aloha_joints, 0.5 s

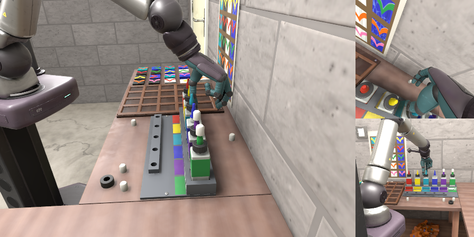R joints -6 36 -6 83 22 31 -30, 660 66 104, -7 -3 -100, 95 29 -8, 46, tips 17 15 125, 23 76 125, 6 76 126, -10 40 66, -21 39 60. Torso joints 594. Base. Camera 797 -510 370, -32 82 -47, 94 34 -4
[-0.111, 0.620, -0.099, 1.454, 0.378, 0.543, -0.527, 0.48, 0.017, 0.015, 0.125, 0.023, 0.076, 0.125, 0.006, 0.076, 0.126, -0.010, 0.040, 0.066, -0.021, 0.039, 0.060, 0.594, 0.000, 0.000, 0.000]

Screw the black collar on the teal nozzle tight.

[-0.039, 0.640, -0.074, 1.420, 0.394, 0.564, -0.589, 0.43, 0.013, 0.019, 0.124, 0.023, 0.076, 0.125, 0.006, 0.076, 0.126, -0.010, 0.040, 0.066, -0.021, 0.039, 0.060, 0.594, 0.000, 0.000, 0.000]
